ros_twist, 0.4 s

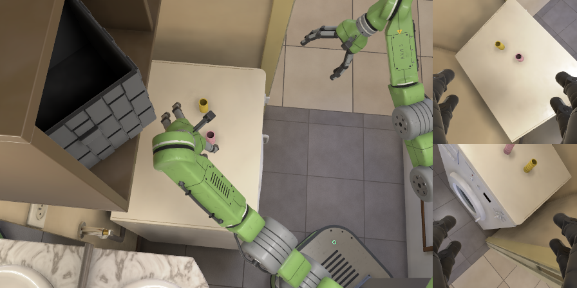R 652 -261 1111, 27 52 -81, 92 11 38, 119, tips 18 -68 147, 18 68 147, -18 68 147, -18 -68 147. L 673 210 1243, 32 -35 -88, -94 -8 -32, 123, tips 18 70 147, 18 -70 147, -18 -70 147, -18 70 147. Camera 360 377 2234, 24 -19 -95, -64 -77 -1

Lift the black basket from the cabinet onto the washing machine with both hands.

right_twist: {linear: {x: 0.025, y: 0.121, z: 0.107}, angular: {x: -0.45, y: -0.53, z: 0.52}}
right_gripper: {position: 0.091}
right_thumb: {thumb_x: 0.000, thumb_y: 0.014, thumb_z: 0.000}
right_index: {index_x: 0.000, index_y: -0.032, index_z: 0.000}
right_middle: {middle_x: 0.000, middle_y: -0.032, middle_z: 0.000}
right_ring: {ring_x: 0.000, ring_y: 0.032, ring_z: 0.000}
left_twist: {linear: {x: -0.029, y: 0.010, z: 0.097}, angular: {x: 0.01, y: -0.38, z: -0.02}}
left_gripper: {position: 0.112}
left_thumb: {thumb_x: 0.000, thumb_y: -0.013, thumb_z: 0.004}
left_index: {index_x: 0.000, index_y: 0.024, index_z: 0.007}
left_middle: {middle_x: 0.000, middle_y: 0.024, middle_z: 0.007}
left_ring: {ring_x: 0.000, ring_y: -0.024, ring_z: 0.007}
